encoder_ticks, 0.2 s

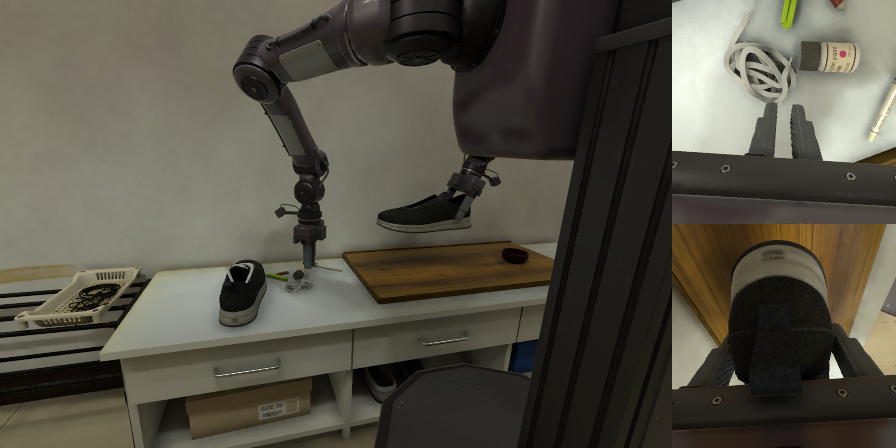R joints 58 47 -66 93 -75 -2 38, 492 -143 602, 1 41 -91, -100 1 -1, 81. L joints 84 43 -125 80 -50 2 6, 491 300 468, 0 0 -100, 83 -55 0, 13. Torso joints 470. Base. Camera -357 443 808, 94 -24 -25, -24 -97 2
2712,2587,1300,3102,1200,2022,2481,81,3002,2534,623,2955,1476,2069,2112,13,470,0,0,2048

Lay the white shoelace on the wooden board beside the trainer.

2711,2590,1302,3103,1202,2027,2479,71,2964,2521,633,2902,1495,2074,2141,10,470,0,0,2048
